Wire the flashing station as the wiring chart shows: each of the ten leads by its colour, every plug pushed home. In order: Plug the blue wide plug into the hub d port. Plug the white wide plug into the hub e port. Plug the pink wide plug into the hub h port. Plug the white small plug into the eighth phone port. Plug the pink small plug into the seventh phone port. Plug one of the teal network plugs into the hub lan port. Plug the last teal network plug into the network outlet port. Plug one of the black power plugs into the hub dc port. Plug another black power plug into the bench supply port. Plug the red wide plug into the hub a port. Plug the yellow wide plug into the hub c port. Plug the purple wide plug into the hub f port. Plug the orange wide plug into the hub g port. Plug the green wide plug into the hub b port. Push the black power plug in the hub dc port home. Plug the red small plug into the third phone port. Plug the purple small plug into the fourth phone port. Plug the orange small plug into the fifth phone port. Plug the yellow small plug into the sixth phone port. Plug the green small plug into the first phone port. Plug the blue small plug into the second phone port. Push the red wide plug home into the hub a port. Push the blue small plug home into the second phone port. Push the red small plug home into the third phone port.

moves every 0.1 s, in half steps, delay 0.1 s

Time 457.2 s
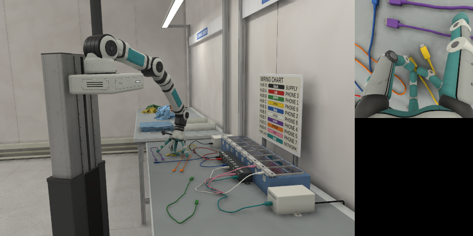C509 R491627690480593468548538579010t500489630i603466637m509511631r491510632l396466637e466495650

Ri497501502l503501502
Ri501500499
Ri502499499l503501501
Ri499500500
Ri498500501l503501502
Ri500500499l504501502
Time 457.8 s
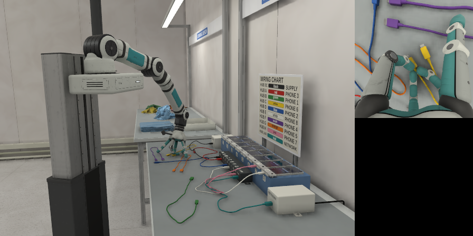C509 R491627690480593468548538579010t500489630i600467640m509511631r491510632l403469641e466495650

Ri504499497
R495496492
R495488492
R498476496
R498468500
